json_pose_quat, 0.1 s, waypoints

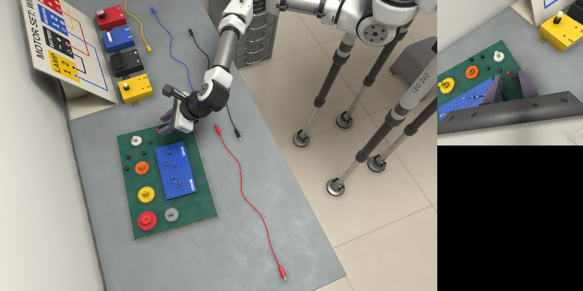R 864 -106 871, 60 -35 -72, -51 -86 0, 36. Base. Camera 938 431 1756, -19 -40 -89, -89 46 -2
{"arm": {"position": [0.864, -0.106, 0.871], "rotation": [0.099, 0.895, -0.243, 0.360], "gripper": 0.036}, "base": [0.000, 0.000, 0.000]}

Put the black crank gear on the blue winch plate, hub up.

{"arm": {"position": [0.867, -0.110, 0.868], "rotation": [0.098, 0.894, -0.244, 0.362]}}
